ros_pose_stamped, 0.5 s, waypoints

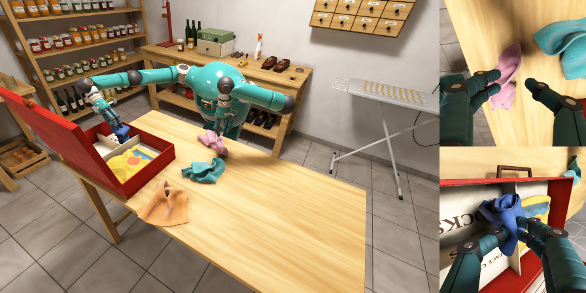R 679 -195 116, 0 66 -75, 0 75 66, 3, tips 0 -9 145, 12 11 147, -12 10 147. L 443 273 140, -1 -1 -100, 99 -17 -1, 35, tips 0 27 145, 12 -25 147, -12 -26 147. Base. Camera 1174 658 714, -68 -37 -63, -51 86 5
right_pose: {position: {x: 0.6787, y: -0.1952, z: 0.1163}, orientation: {x: -0.002, y: -0.936, z: -0.352, w: 0.001}}
right_gripper: {position: 0.0026}
right_thumb: {thumb_x: 0.0000, thumb_y: -0.0095, thumb_z: 0.1451}
right_index: {index_x: 0.0115, index_y: 0.0108, index_z: 0.1468}
right_middle: {middle_x: -0.0115, middle_y: 0.0097, middle_z: 0.1472}
left_pose: {position: {x: 0.4432, y: 0.2726, z: 0.1395}, orientation: {x: 0.765, y: 0.644, z: -0.005, w: 0.000}}
left_gripper: {position: 0.0348}
left_thumb: {thumb_x: 0.0000, thumb_y: 0.0266, thumb_z: 0.1452}
left_index: {index_x: 0.0115, index_y: -0.0250, index_z: 0.1469}
left_middle: {middle_x: -0.0115, middle_y: -0.0255, middle_z: 0.1467}
base: {forward: 0.0000, left: 0.0000, turn_left: 0.000}

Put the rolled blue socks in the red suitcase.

right_pose: {position: {x: 0.6787, y: -0.2405, z: 0.0944}, orientation: {x: 0.000, y: -0.963, z: -0.269, w: 0.003}}
right_gripper: {position: 0.0000}
right_thumb: {thumb_x: 0.0000, thumb_y: 0.0053, thumb_z: 0.1381}
right_index: {index_x: 0.0115, index_y: -0.0003, index_z: 0.1426}
right_middle: {middle_x: -0.0115, middle_y: -0.0038, middle_z: 0.1413}
left_pose: {position: {x: 0.4432, y: 0.2728, z: 0.1395}, orientation: {x: 0.765, y: 0.644, z: -0.005, w: 0.000}}
left_gripper: {position: 0.0346}
left_thumb: {thumb_x: 0.0000, thumb_y: 0.0269, thumb_z: 0.1452}
left_index: {index_x: 0.0115, index_y: -0.0248, index_z: 0.1469}
left_middle: {middle_x: -0.0115, middle_y: -0.0256, middle_z: 0.1467}
base: {forward: -0.0001, left: 0.0000, turn_left: 0.000}
